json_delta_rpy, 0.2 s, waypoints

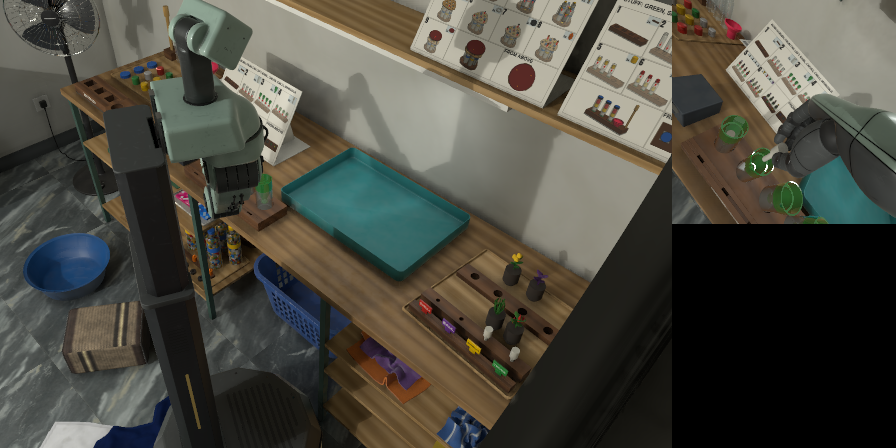R 174 639 236, 1 0 -100, 71 70 1, 13, tips 20 39 148, 31 71 149, 8 71 150, -14 51 67. Base. Camera -116 -1086 1400, 28 68 -68, 93 -36 3

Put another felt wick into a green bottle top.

{"arm": {"position": {"x": -0.1, "y": -2.4, "z": -28.3}, "rotation": {"roll": 0.2, "pitch": 0.2, "yaw": -0.4}, "grip": 0.00, "thumb": {"thumb_x": 0.8, "thumb_y": 6.1, "thumb_z": -1.5}, "index": {"index_x": -0.8, "index_y": -1.5, "index_z": -0.3}, "middle": {"middle_x": -0.2, "middle_y": -4.5, "middle_z": -1.8}, "ring": {"ring_x": 0.0, "ring_y": 0.0, "ring_z": -0.1}}, "base": {"forward": 0.0, "left": -0.1, "turn_left": 0.0}}
